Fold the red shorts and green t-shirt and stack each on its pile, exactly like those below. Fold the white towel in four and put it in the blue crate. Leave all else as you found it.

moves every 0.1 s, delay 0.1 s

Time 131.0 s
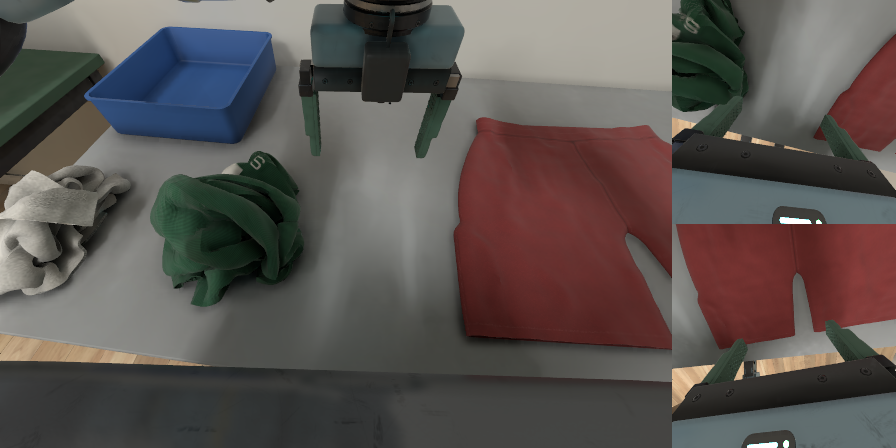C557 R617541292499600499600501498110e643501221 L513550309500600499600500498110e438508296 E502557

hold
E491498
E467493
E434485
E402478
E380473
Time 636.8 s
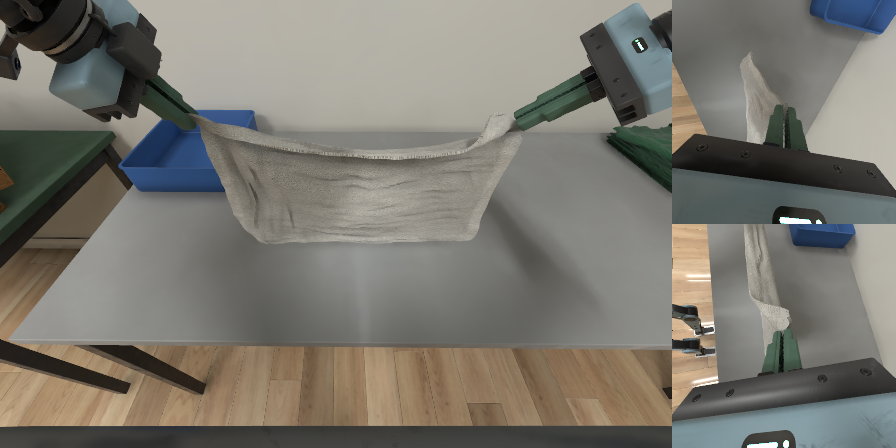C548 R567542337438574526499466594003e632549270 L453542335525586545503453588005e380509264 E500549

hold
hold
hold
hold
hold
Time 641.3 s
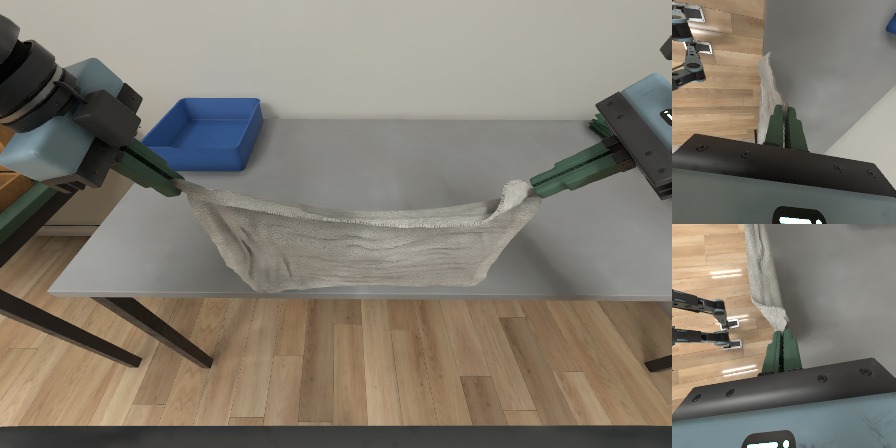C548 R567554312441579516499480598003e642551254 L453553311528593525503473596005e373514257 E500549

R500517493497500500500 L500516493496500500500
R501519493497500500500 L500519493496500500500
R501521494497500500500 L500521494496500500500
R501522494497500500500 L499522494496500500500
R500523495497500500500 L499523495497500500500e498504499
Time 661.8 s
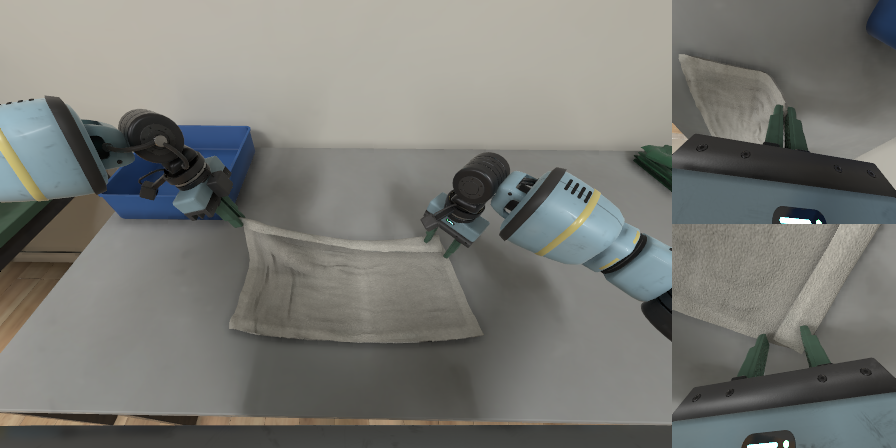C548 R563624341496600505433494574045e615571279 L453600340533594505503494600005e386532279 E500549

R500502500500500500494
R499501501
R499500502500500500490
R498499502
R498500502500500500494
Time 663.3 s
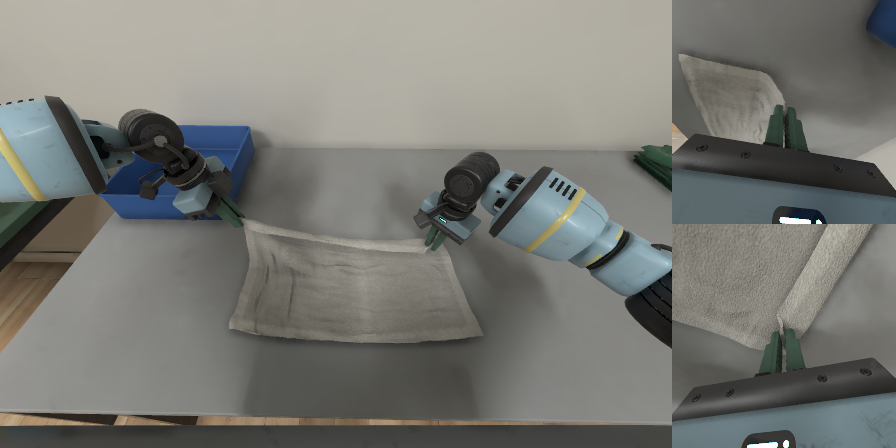C548 R560625344496600505433493574006e612571281 L453600340533594505503494600005e386532279 E500549

R498500502
hold
hold
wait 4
R503493498501501501500
R505486496502501502500
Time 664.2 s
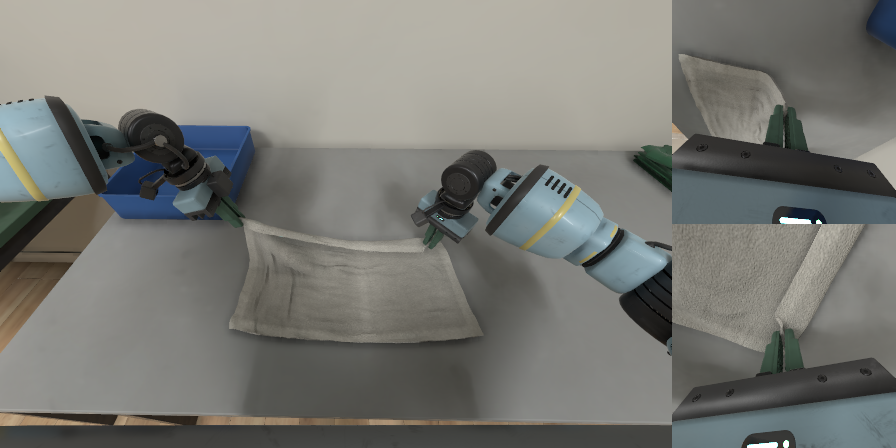C548 R559624345496600505433493574006e611571282 L453600340533594505503494600005e386532279 E500549

R506482495502501502490 L500499499
R505481495503501502500 L500500498
R506480494503501503500e515490492 L500500498501500500500
R506481492503502503500 L500500497
R505482491503502503500 L500499497501500500500
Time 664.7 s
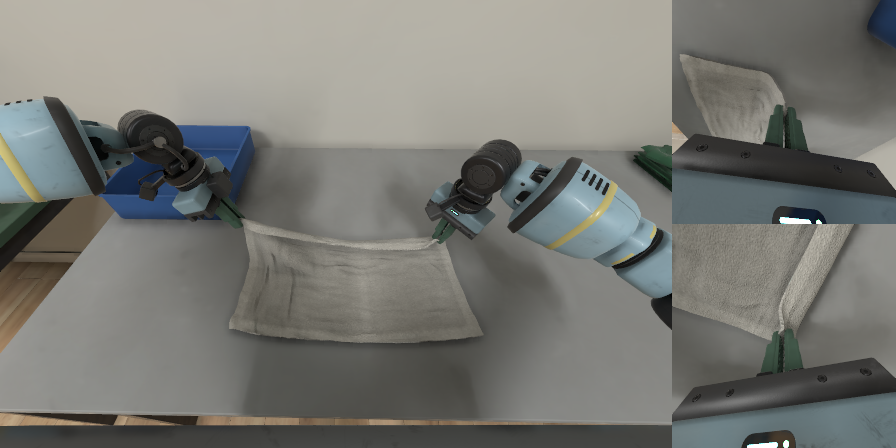C548 R562615342492599510435487575004e618568279 L453600339533594505503493600005e386532279 E500549

R504484490503501503500 L500499496502500500500
R503485489502501503500 L500498494503500499500
R503485488502502503500 L500498492503500499500
R503485486502502503500 L500497490503500499500
R503485485502501503500 L500497487503500499500
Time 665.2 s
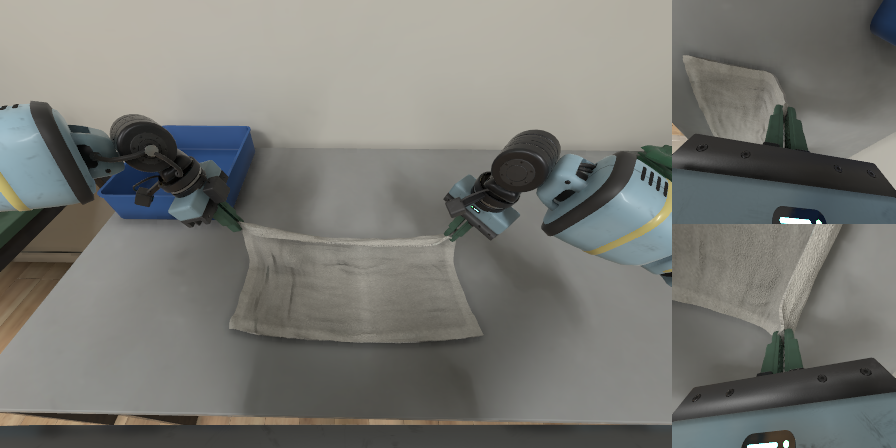C548 R565606336487598515438480576004e625565273 L453600336533594509503490599005e383532276 E500549

R502487484502501503500 L500497485504500500500
R502490484502502503500 L500497484504501499500
R501495484502502503500 L500498485503501499500
R501498484502501503500 L500500485503500499500
R501500483502501503500 L500501485504500499500
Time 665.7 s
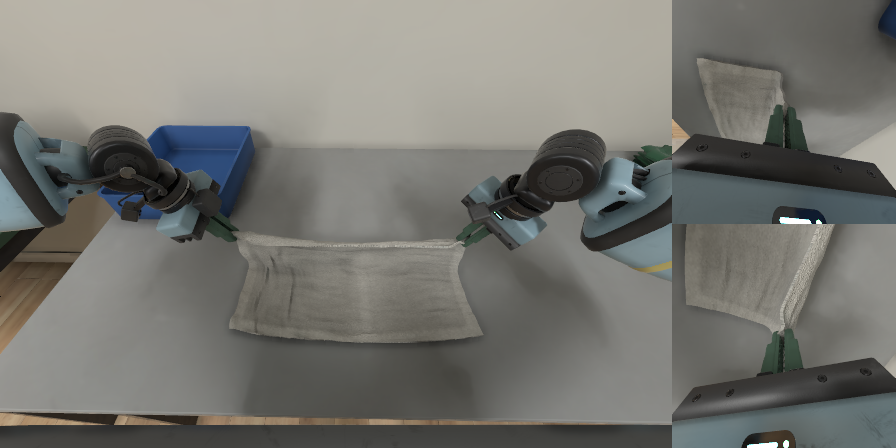C548 R566600326481596520442472577004e634562264 L453598327535592515504483598005e376532269 E500549

R501502482501501503500 L500502484504500499500
R500503482501501502500 L500504483504500498500
R500504483502501502500 L500506483504501498500
R501505483502501502500 L500507483504501499500e493502489
R501506483501501502500 L500507483503500499500
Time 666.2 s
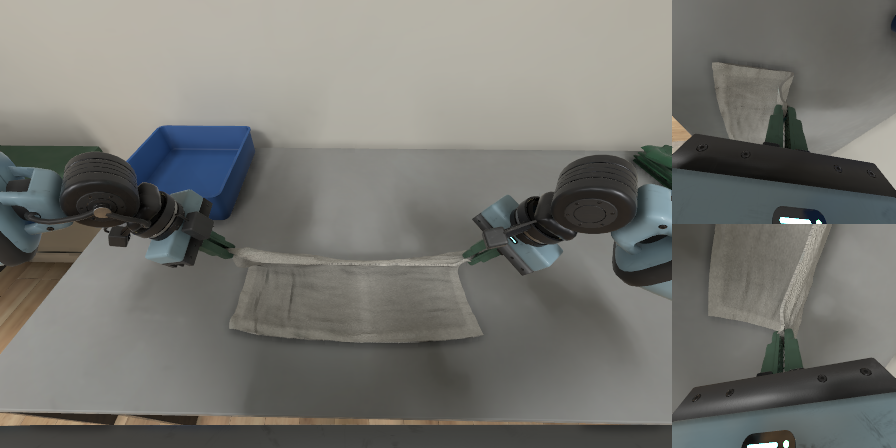C548 R566601318478595523444468577004e638562257 L453600319537590521503476597005e372534263 E500549

R500506483501501502500 L500507484503500498500
R500506483502501502500 L499508484504500498500
R501506484502501502500 L500508485504501499500
R501507485501501503500 L500508485504501499500
R501508486501501502500 L500508486503500498500
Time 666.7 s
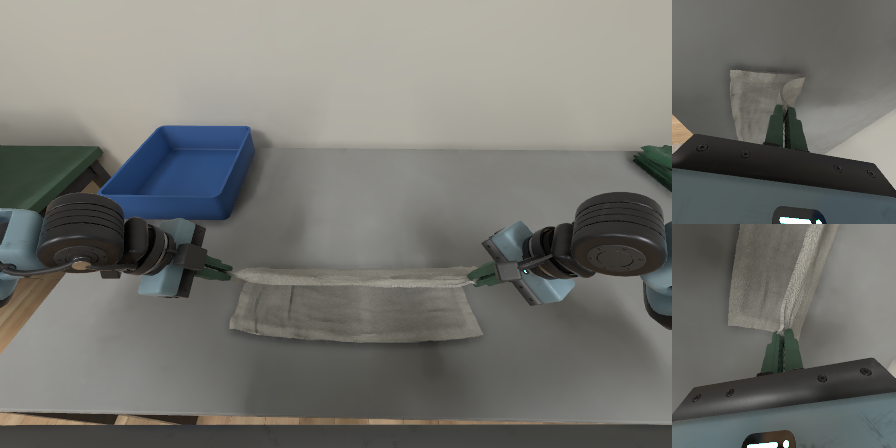C548 R567604308475593526447464577004e643560248 L453604310540588527503469595005e368536256 E500549

R500508487501501502500 L500509487503500498500
R500509487501501502500 L500510488503501498500
R501511488502501501500 L500511489503501499500
R501511489 L500511489503501499500
R501511490501501501500 L500511490503500498500
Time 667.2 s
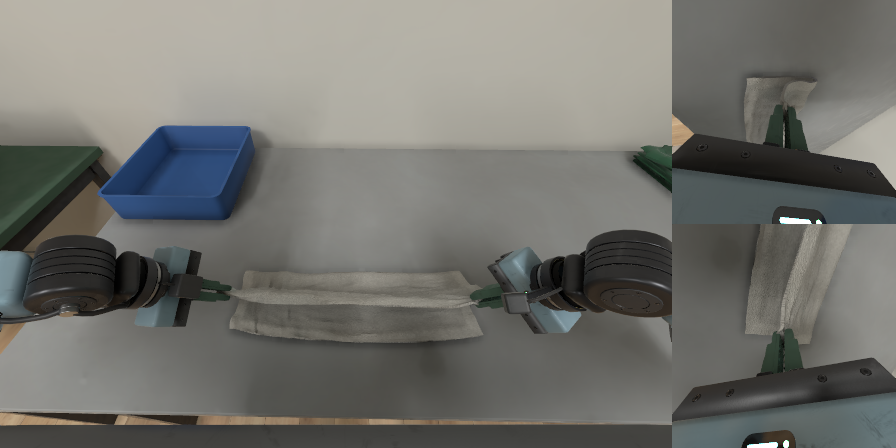C548 R567610300472591529450460577004e646557240 L453610302543584532503463593005e365541249 E500549

R500511491501501502500 L500511491502500498500
R500511492 L500510493502501499500
R501510493501500501500 L500509494503501499500
R501510494502500501500 L500509494503500499500
R501509495502500501500 L500509495503500500500
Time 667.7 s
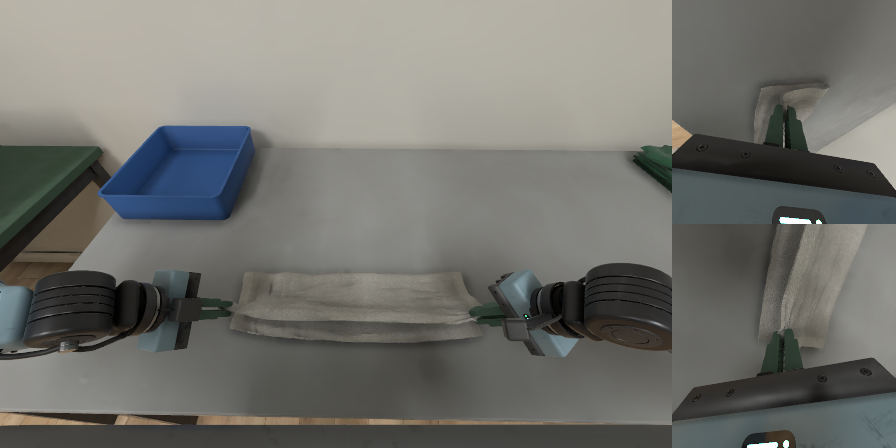C548 R567615296470590531452458577004e647556236 L453615298545582536503459591005e364544246 E500549

R500509496502500501500 L500509496503500500500
R500509497 L500508497502500500500
R500507497501500501500 L500507498502500500500
R501504498 L500504499
hold
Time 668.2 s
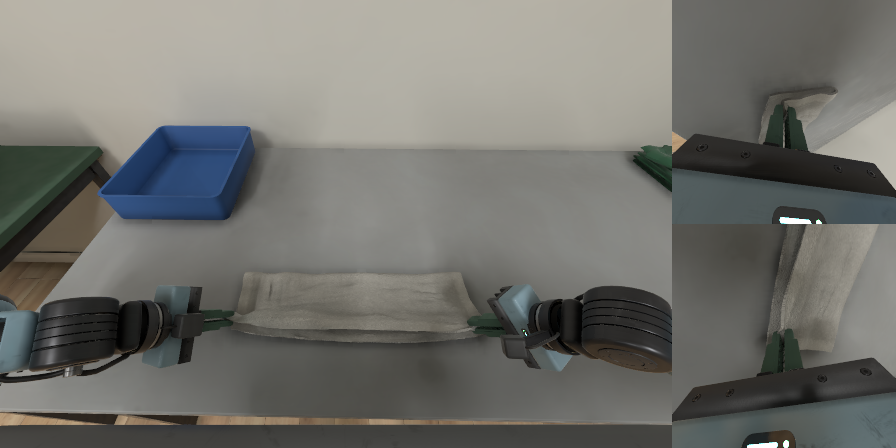C548 R567620294468589533452455575004e648556234 L453620296545580539503455589005e363547245 E500549

hold
hold
hold
R500502498499501499500 L500502498499500500500e501497503
R500504496497501498500 L499504496497500500500
R501505496496500497500 L499505495496500500500
